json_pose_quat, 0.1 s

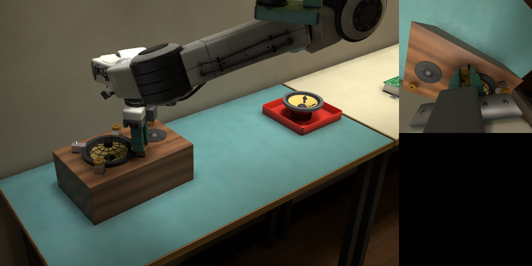R 794 -47 956, 0 0 -100, -8 100 0, 23. Base. Camera 330 966 1650, 25 -82 -51, -96 -29 0
{"arm": {"position": [0.794, -0.047, 0.956], "rotation": [0.001, 0.038, -0.999, 0.000], "gripper": 0.023}, "base": [0.000, 0.000, 0.000]}

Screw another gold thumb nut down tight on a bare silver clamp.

{"arm": {"position": [0.793, -0.048, 0.956], "rotation": [0.001, 0.029, -1.000, 0.001], "gripper": 0.013}}
